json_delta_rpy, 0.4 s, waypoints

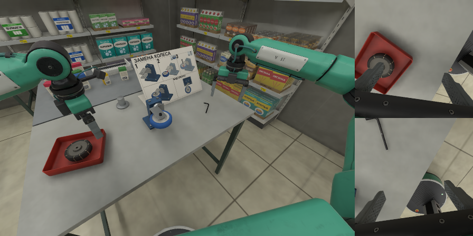R 595 -337 1028, -8 6 -99, -53 -85 -1, 110. L 494 201 1052, 0 1 -100, -84 -54 0, 110. Base. Camera 136 -17 1372, 71 -15 -69, -20 -98 0

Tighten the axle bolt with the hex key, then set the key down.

{"right": {"position": {"x": -19.2, "y": -4.2, "z": 22.0}, "rotation": {"roll": 0.2, "pitch": 0.7, "yaw": -0.5}}, "left": {"position": {"x": 2.0, "y": -0.4, "z": 0.0}, "rotation": {"roll": -0.1, "pitch": 0.0, "yaw": 0.3}}, "base": {"forward": 0.1, "left": -0.1, "turn_left": 0.0}}
